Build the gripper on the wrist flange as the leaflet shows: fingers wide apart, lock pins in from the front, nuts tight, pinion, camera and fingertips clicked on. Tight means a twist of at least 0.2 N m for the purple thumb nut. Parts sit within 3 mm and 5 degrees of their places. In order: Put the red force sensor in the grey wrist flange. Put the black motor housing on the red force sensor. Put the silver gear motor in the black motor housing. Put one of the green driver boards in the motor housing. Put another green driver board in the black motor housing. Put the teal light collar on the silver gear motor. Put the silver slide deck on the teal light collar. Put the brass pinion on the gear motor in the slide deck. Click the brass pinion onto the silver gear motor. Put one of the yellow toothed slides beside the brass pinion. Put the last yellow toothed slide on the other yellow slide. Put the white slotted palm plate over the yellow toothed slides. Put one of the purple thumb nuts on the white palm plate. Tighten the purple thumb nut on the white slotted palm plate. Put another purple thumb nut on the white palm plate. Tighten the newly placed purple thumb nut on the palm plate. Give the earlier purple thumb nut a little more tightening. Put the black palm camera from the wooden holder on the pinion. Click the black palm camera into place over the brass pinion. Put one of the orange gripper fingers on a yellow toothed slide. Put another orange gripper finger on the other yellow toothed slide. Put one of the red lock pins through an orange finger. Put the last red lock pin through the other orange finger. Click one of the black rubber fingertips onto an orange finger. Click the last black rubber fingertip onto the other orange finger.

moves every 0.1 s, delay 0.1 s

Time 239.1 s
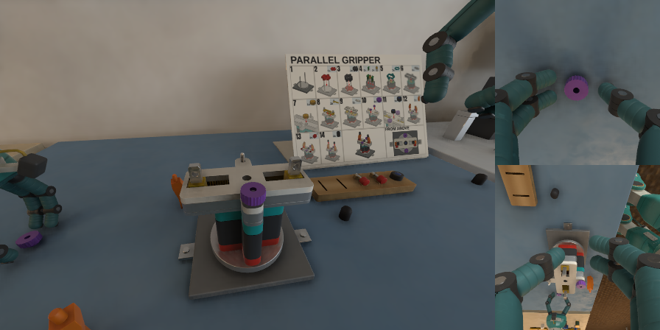C531 R554512299469595494523501403024t500479645i512520647m488520647e634457260 L418562298500600501515501401041t500530645i512471647m488471646e375482241 E491530

hold
Lt500492500i500509500m500508500
L500500500t500489500i500512500m500512500
Lt500489500i500512500m500512500
Lt500489500m500511500
Lt500496499i500504499m500503499
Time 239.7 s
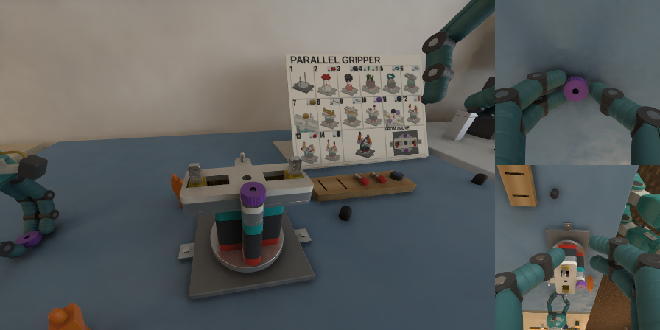C531 R554511299469595494523501403024t500479645i512520647m488520647e634457260 L418562298500600501515501401018t500518646i512483647m488483647e375482241 E491530

Lt500492496i500507497m500506497
Lt500486493i500511495m500511495
Li500511496
Lt500488496i500509497m500510497
Lt500491497i500507498m500508498
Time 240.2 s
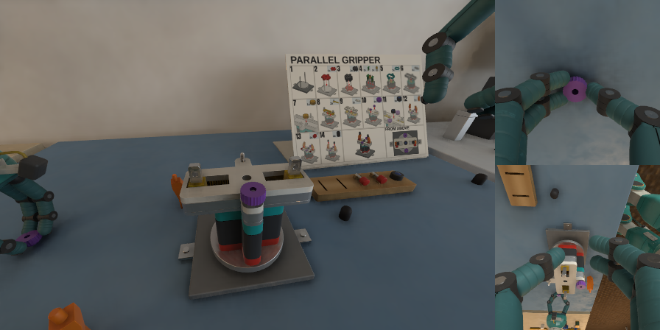C531 R554511299469595494523501403024t500479645i512520647m488520647e634457260 L418562298500600501515501401015t500516644i512485646m488483646e375482240 E491530

L500499500
L500497500
L500494500
L500491500
L500487500
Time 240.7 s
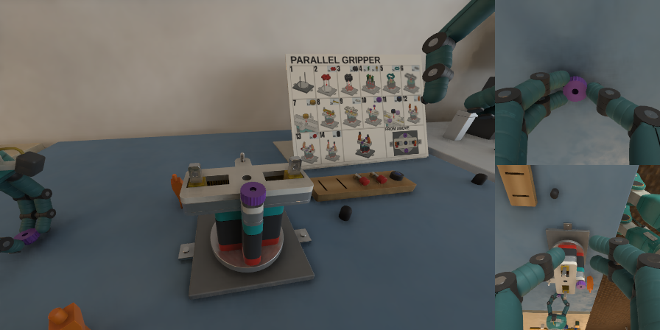C531 R554511299469595494523501403024t500479645i512520647m488520647e634457260 L418560298500600501515501401015t500517645i512484646m488483646e374480240 E491530

L500484500
L500485500
L500490500
L500495500
L500498500
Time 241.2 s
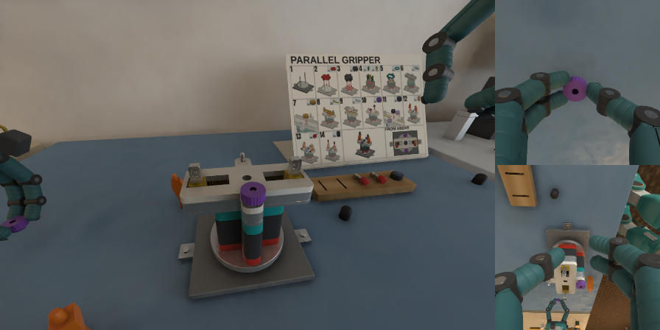C531 R554512299469595494523501403024t500479645i512520647m488520647e634457260 L418553298500600501515501401015t500517645i512484646m488483646e374477240 E491530

hold
hold
L507491501500497500500
L515480502500494500500
L522470503500491500500
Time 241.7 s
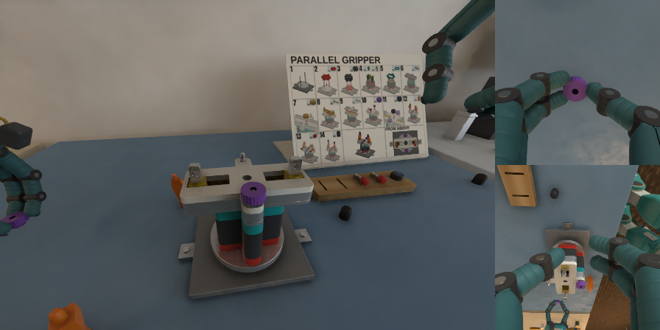C531 R554511299469595494523501403024t500479645i512520647m488520647e634457260 L421549298500600501519501402015t500517645i512484646m488483646e375476241 E491530

L527464503499488500500
L532463504499487501500
L536465505500487501500
L539470505500487500500
L542475505500486500500
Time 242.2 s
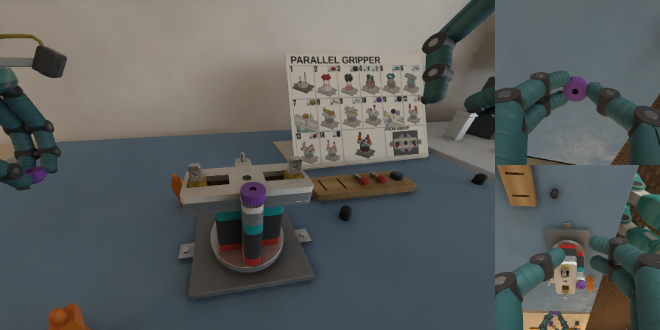C531 R554511299470595494523501403024t500479645i512520647m488520647e634457260 L439531300499600500541501409015t500517645i512484646m488483646e382472253 E491530

L545481506500486500500e527494532
L547487506500487500500e531495532
L549493506500487500500
L549497506500487500500
L549500506500487500500
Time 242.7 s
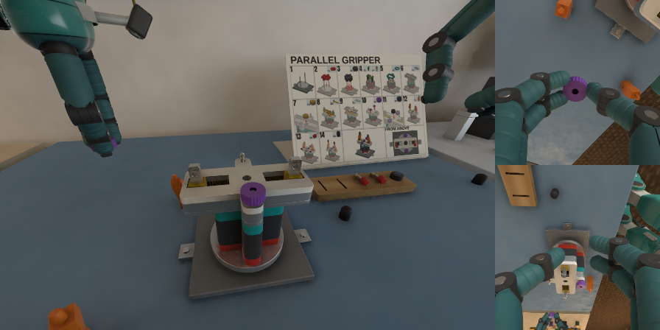C531 R554512299470595494523501403024t500479645i512520647m488520647e634457260 L465524303498600500563501422015t500517645i512484646m488483646e399470270 E491530

L550500506501487501500
L550500506501487501500
L549500506501487500500
L545500505500488500500
L540500504500490500500
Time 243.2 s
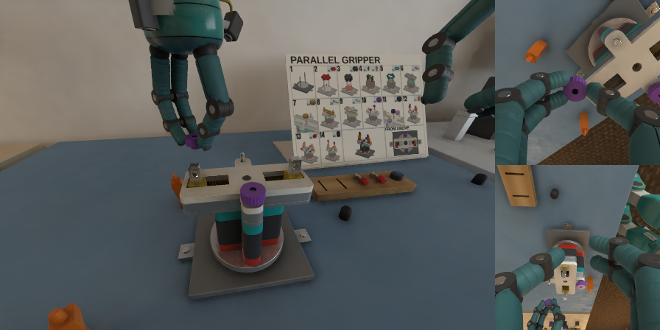C531 R554512299470595494523501403024t500479645i512520647m488520647e634457260 L491524306497600499580502440015t500517645i512484646m488483646e423471281 E491530

L531500504501492500500
L522500503501494500500
L511500502
hold
L500500500
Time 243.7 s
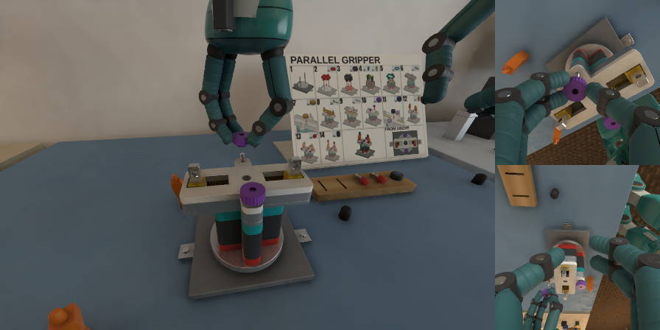C531 R554512299469595494523501403024t500479645i512520647m488520647e634457260 L501524308497600499585503447015t500517645i512484646m488483646e433471284 E491530

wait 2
L500503500
L500507500
L500508499
L500507500501499500500
L500505500t500491497m500509497
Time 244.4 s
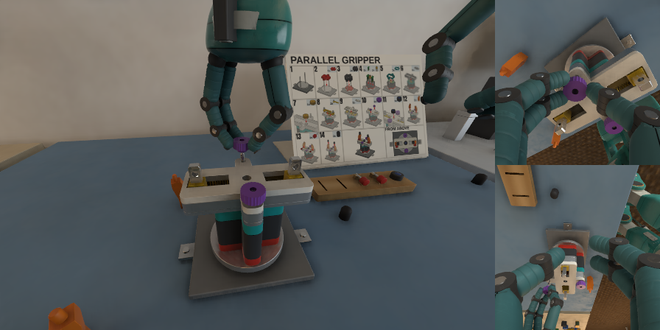C531 R554512299469595494523501403024t500479645i512520647m488520647e634457260 L501527307497600500585503447015t500517645i512484646m488483646e433472284 E491530

L500504500500500500500
hold
hold
hold
L500503500
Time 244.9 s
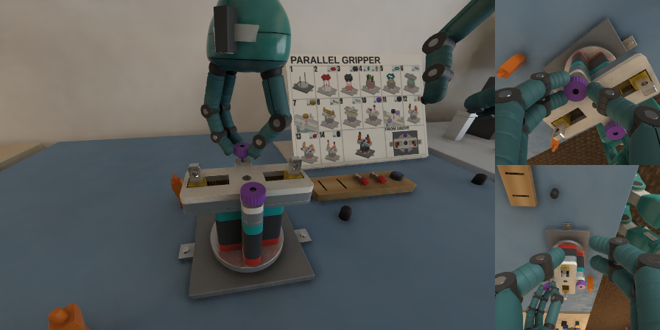C531 R554512299469595494523501403024t500479645i512520647m488520647e634457260 L501528308497600500585503448015t500517645i512485646m488484646e433473284 E491530

L500505500
L500504500
hold
hold
L500499499500507497500t500489496i500508498m500510496
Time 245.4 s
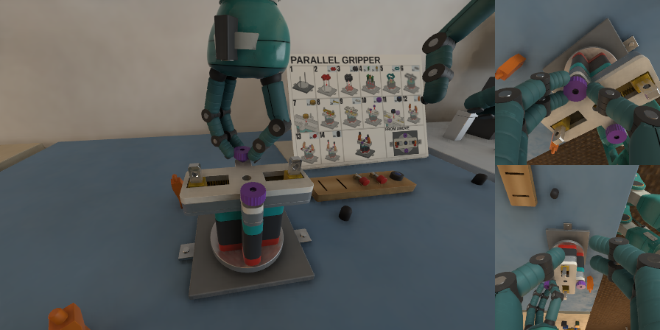C531 R554512299469595494523501403024t500479645i512520647m488520647e634457260 L501530308497600500585503448015t500517645i512484646m488484646e433473284 E491530

L500499499500515496500t500484493i500512496m500514494
L500499499500528497500t500483493i500513495m500515494
L500499499500541499500t500481491i500515494m500516493
L500499499500546500500t500483493i500514495m500515494
L499499499500547500500t500481491i500516494m500517493
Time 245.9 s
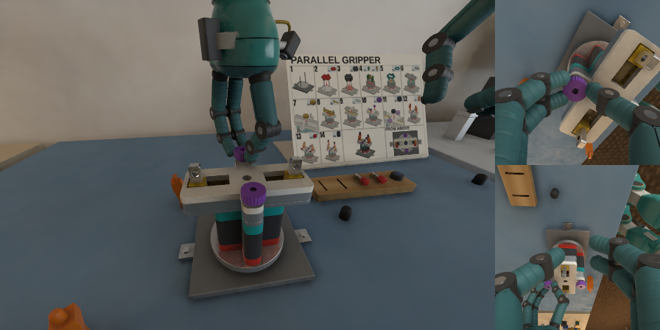C531 R554512299469595494523501403024t500479645i512520647m488520647e634457260 L501530307501600500543500409014t500516645i512485646m488484646e430474283 E491530

L499499499500547500500t500478490i500518493m500519492
L499499499500547501500t500476488i500519492m500521491
L499499500500547501500
L499499500500547500500t500477488
L499499500500547500500m500520491
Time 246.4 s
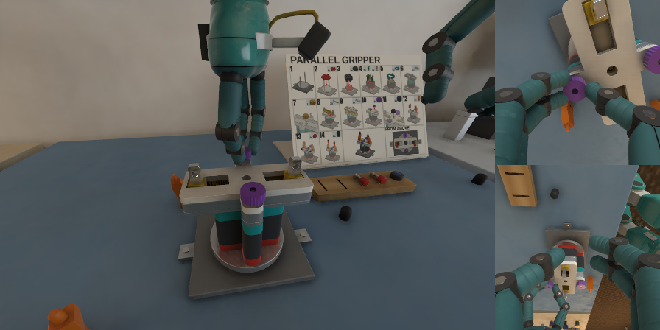C531 R554512299469595494523501403024t500479645i512520647m488520647e634457260 L501530307501600500457501410014t500516645i512485646m488484646e429473283 E491530

L499499500500546500500t500483492i500514495m500515494
L499499501500539500500t500494498i500505499m500505499
L499499501500530500500t500501500i500499500m500499500
L500499500500517500500t500502500i500498500m500498500
L500500500500506500500t500503500i500497500m500497500
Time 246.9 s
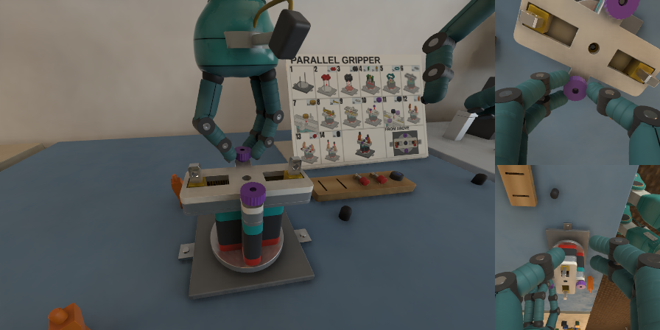C531 R554511299469595494523501403024t500479645i512520647m488520647e634457260 L500530307501600500412501452018t500518645i512483647m488482646e429472283 E491530

Lt500503500i500497500m500496500
Lt500505500i500495500m500495500
Lm500497500
hold
L500500500500494500500
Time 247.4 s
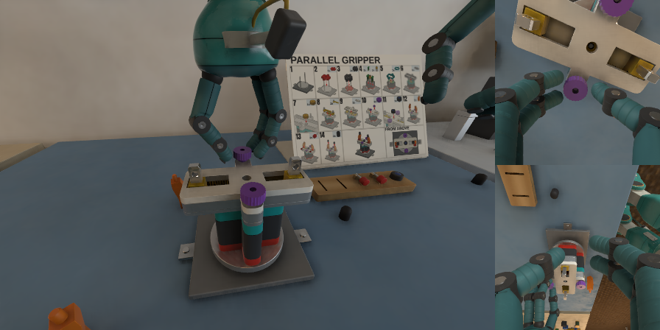C531 R554512299469595494523501403024t500479645i512520647m488520647e634457260 L500530307501600500412501453028t500523645i512478647m488478646e429472283 E491530

L500500500500486500500
L500500499500471500500
L501500499500456500500
L501500499500448500500
L501500500500446500500m500499500
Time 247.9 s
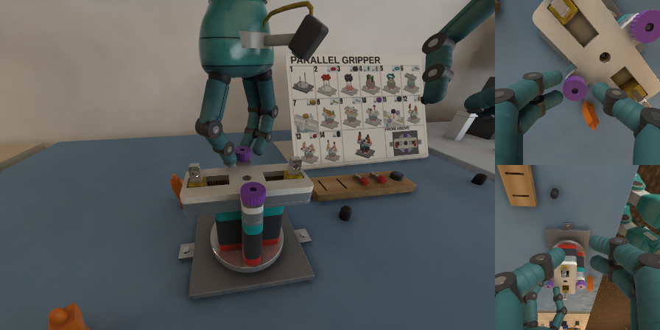C531 R554512299469595494523501403024t500479645i512520647m488520647e634457260 L501530307501600500456501410029t500524645i512477647m488478646e429473283 E491530

L501500500500446499500
L501500500500446499500
L501500500499446500500
L501500500499446500500
L501500501500447500500
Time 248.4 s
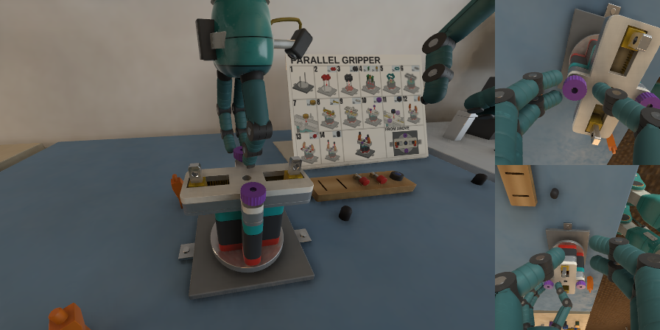C531 R554512299469595494523501403024t500479645i512520647m488520647e634457260 L501530307501600500553499415029t500524645i512477647m488477647e430473283 E491530

L501500501500447500500
L501500501500446500500
L500500501500446500500
L500500501500446500500
L500500501500446499500
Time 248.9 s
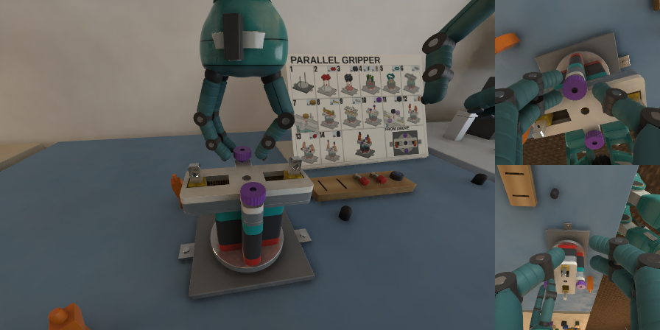C531 R554512299469595494523501403024t500479645i512520647m488520647e634457260 L501530308501600500600499500029t500524645i512477647m488477647e430474283 E491530

L500500501500446499500
L499500501500446500500
L500500501499446500500
L500500501499446500500
L499500501500446500500
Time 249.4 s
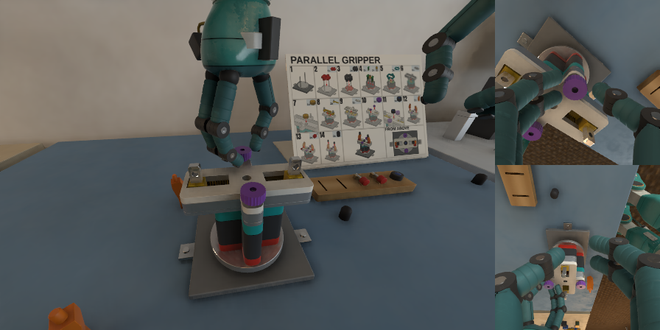C531 R554512299469595494523501403024t500479645i512520647m488520647e634457260 L501530308501600500553500585029t500524645i512477647m488477647e431475283 E491530

L499500500500447500500
L498500500500447500500
L498500500500446500500
L499500500500446500500
L499500499500447499500t500498500i500504499m500502500
